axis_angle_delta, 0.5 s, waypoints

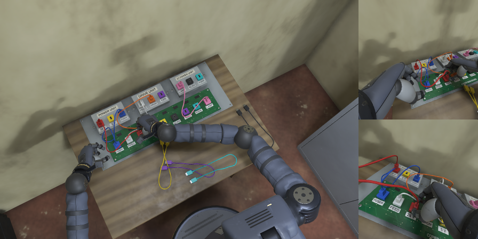R 635 111 57, 3 30 -95, 100 -2 3, 11, tips 15 29 125, 15 67 126, 6 43 74, -10 40 66, -21 39 62. L 588 284 155, 0 -56 -83, -100 0 0, 14, tips 15 -27 124, 15 -67 125, 7 -44 74, -10 -40 66, -21 -39 59. Base. Camera 152 223 1489, 30 -19 -94, -47 -88 3

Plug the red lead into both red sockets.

right position: 0.0 0.1 0.7; rotation: 0.83 0.46 0.32 2.8; gripper: 1.0; thumb: 0.0 -0.1 -0.1; index: 0.0 -0.2 -0.1; middle: 0.0 0.0 0.0; ring: 0.0 0.0 0.0; little: 0.0 0.0 -0.3
left position: 0.0 0.0 0.0; rotation: 0.76 0.12 -0.64 0.3; gripper: 1.4; thumb: 0.0 0.0 0.0; index: 0.0 0.0 0.0; middle: 0.0 0.1 -0.1; ring: 0.0 0.0 0.0; little: 0.0 0.0 0.0
base: 0.0 0.0 0.0
